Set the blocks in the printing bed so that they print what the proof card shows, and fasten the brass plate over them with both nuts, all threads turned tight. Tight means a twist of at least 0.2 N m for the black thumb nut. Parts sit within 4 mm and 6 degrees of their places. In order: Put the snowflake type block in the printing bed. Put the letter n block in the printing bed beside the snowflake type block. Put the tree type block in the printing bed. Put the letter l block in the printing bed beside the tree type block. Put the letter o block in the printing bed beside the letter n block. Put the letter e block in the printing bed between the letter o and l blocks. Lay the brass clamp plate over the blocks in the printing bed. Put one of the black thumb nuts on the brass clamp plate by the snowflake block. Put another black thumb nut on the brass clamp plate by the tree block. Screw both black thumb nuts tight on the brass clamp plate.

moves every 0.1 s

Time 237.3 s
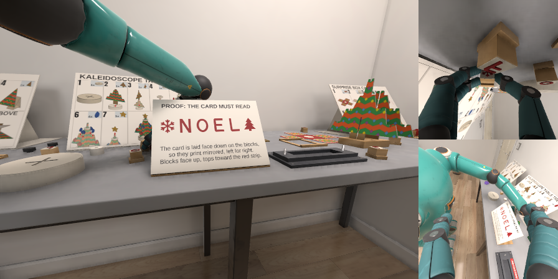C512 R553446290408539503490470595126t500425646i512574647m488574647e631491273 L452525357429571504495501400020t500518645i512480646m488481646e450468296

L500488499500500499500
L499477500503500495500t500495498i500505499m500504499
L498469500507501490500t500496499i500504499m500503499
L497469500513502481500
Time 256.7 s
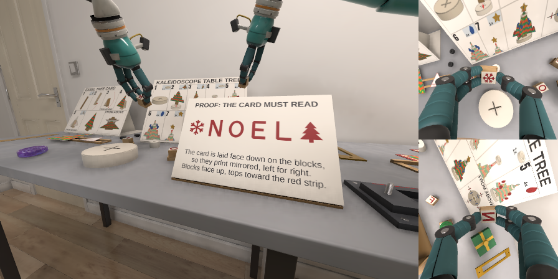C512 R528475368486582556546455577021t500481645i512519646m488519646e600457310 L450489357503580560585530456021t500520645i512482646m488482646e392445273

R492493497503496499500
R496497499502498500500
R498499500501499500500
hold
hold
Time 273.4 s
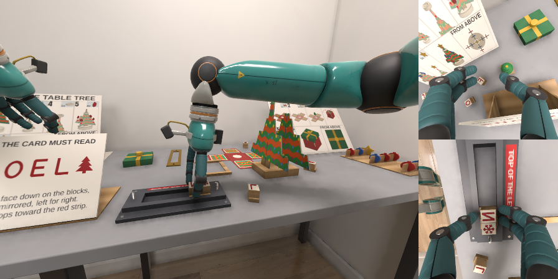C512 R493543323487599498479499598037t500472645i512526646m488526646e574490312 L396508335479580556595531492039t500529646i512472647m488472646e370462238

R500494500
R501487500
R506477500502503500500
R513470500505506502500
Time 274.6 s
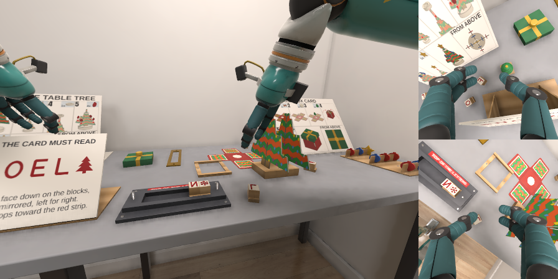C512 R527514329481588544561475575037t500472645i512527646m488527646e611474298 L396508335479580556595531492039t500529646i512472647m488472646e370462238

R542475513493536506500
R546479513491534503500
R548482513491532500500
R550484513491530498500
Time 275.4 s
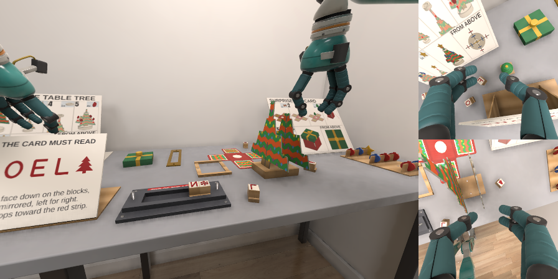C512 R567500340516595526599483500037t500472645i512527646m488527646e620462288 L396508335479580556595531492039t500529646i512472647m488472646e370462238

R545515523496532500500e502496497
R538527527497531504500
R528540529497528508500
R517546529498523511500
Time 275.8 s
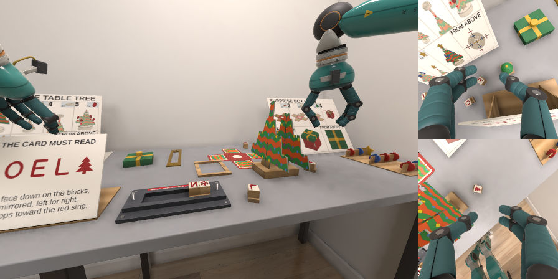C512 R586511351520598507586486452037t500472645i512527646m488527646e620464289 L396508335479580556595531492039t500529646i512472647m488472646e370462238

R508548526498519512500
R503545524499515512500
R501536519499511510500
R501526513499508508500
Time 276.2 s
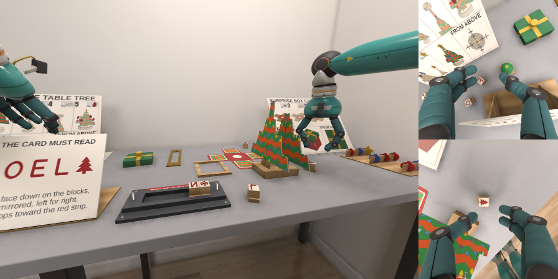C512 R589530361504600500574497432037t500472645i512527646m488527646e617473293 L396508335479580556595531492039t500529646i512472647m488472646e370462238

R500515508500505505500
R500508504
hold
R499501500500500500500
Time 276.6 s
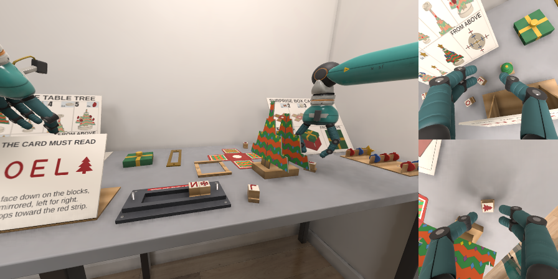C512 R589534363500600500571500429037t500472645i512527646m488527646e616476293 L396508335479580556595531492039t500529646i512472647m488472646e370462238

hold
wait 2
R500504501t500502500i500499500m500499500
R500510501t500505499i500496499m500496499
R499517501t500501500i500499500m500499500
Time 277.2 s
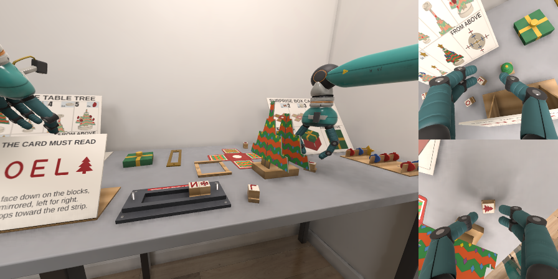C512 R588536363500600500570500429036t500473645i512526646m488526646e616477294 L396508335479580556595531492039t500529646i512472647m488472646e370462238

R499520500500499499500t500499500
R500518500
R500513500500500500500t500503501i500497501m500497501
R500508500i500496500m500496500
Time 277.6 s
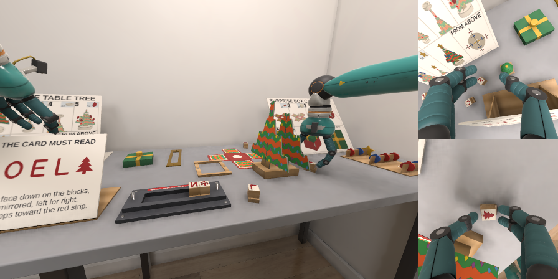C512 R588543363501600500571499430035t500473645i512525646m488525646e615480294 L396508335479580556595531492039t500529646i512472647m488472646e370462238

R500505500t500504500m500495500
Rt500505500i500495500m500495500
Rt500503499i500498500m500498500
Rt500507498i500496499m500496499
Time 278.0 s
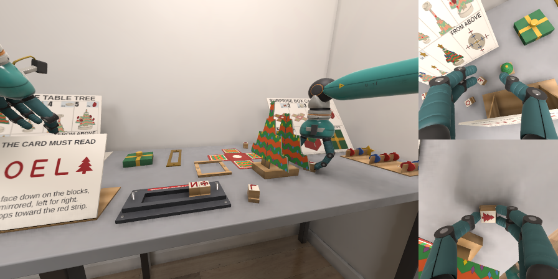C512 R588545363500600500571499429024t500479646i512521647m488520647e615481294 L396508335479580556595531492039t500529646i512472647m488472646e370462238

Rt500510497i500493498m500493498
R500499500t500510496i500492497m500492497
R500494500i500491497m500491497
R500487500t500509497
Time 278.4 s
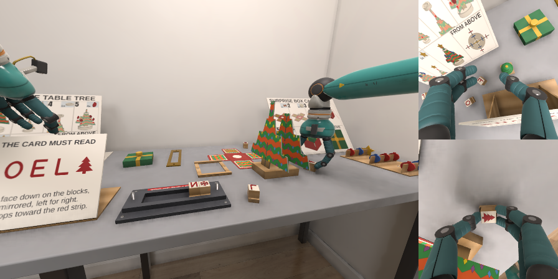C512 R588544363501600500571499429021t500481645i512520646m488519646e615480294 L396508335479580556595531492039t500529646i512472647m488472646e370462238

R500476499500498499500i500492498
R500465496501495498500
R500455489503487494500
R500451482504480490500
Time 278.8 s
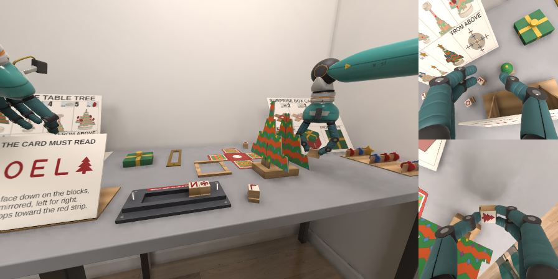C512 R588530361505600502577498437021t500480645i512519646m488519646e617473292 L396508335479580556595531492039t500529646i512472647m488472646e370462238

R499449479504475487500
R496450478503474487500
R487453477503473488500
R477458476503472490500
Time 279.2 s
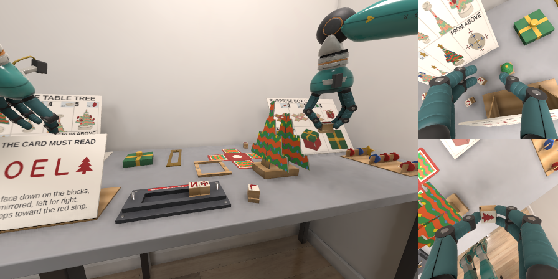C512 R586508352520597514594485470021t500480645i512519646m488519646e621463287 L396508335479580556595531492039t500529646i512472647m488472646e370462238

R466468475503474493500
R456477476503475497500
R450487478503478500500
R447494480504480502500e487500514
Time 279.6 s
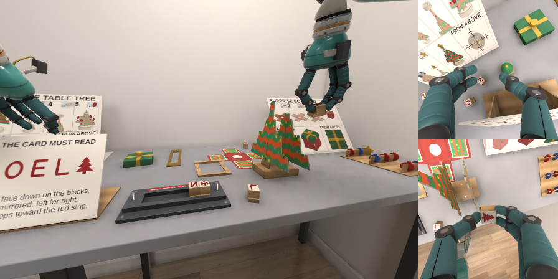C512 R571497343520595526598479502021t500480645i512519646m488519646e620460289 L396508335479580556595531492039t500529646i512472647m488472646e370462238

R445498482504480503500e486503516
R446501483504480503500e481505519
R446503484504480502500
R445505485504479502500
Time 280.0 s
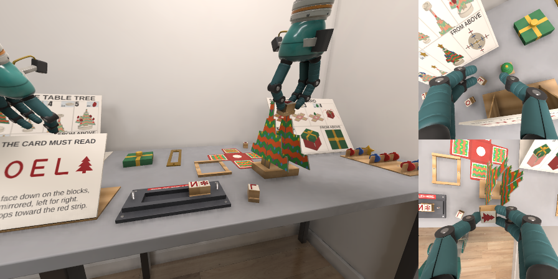C512 R544497334506593537592481533021t500480645i512519646m488519646e611462297 L396508335479580556595531492039t500529646i512472647m488472646e370462238

R445508486503478502500
R446509488503477502500
R447513490502475501500
R448517491501474500500
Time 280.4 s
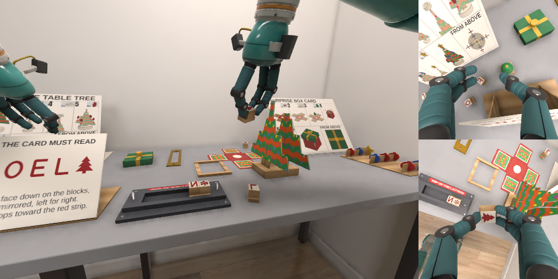C512 R520501329490591540575481563021t500480645i512519646m488519646e598468307 L396508335479580556595531492039t500529646i512472647m488472646e370462238

R449520491501473498500
R450522491500473495500
R452525491499474492500
R452529491498474489500
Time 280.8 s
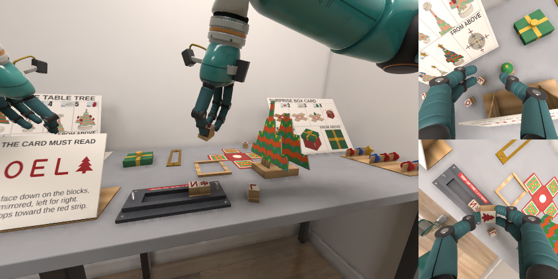C512 R498511325482592534543477587021t500480645i512519646m488519646e581474313 L396508335479580556595531492039t500529646i512472647m488472646e370462238

R454531490497474487500
R456531490496474487500
R459531490495475487500
R463529491495478488500
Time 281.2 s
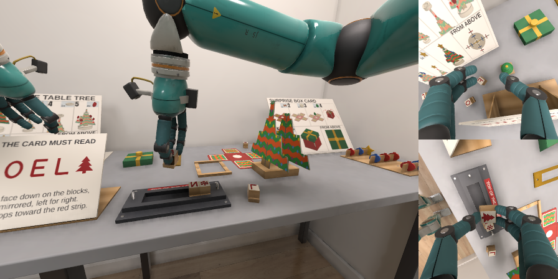C512 R479525320490597522502478598021t500480645i512519646m488519646e558478316 L396508335479580556595531492039t500529646i512472647m488472646e370462238

R472522493496483491500
R480515495497487494500
R488509497498492497500
R494505498499496498500
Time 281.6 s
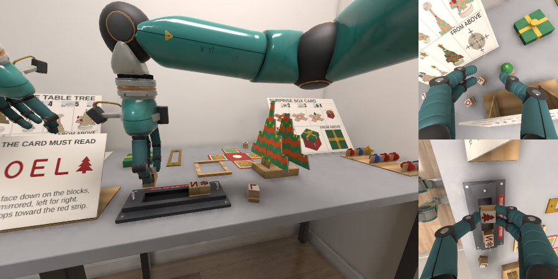C512 R469532317497599516480484597021t500480645i512519646m488519646e546480314 L396508335479580556595531492039t500529646i512472647m488472646e370462238

hold
hold
hold
hold
hold
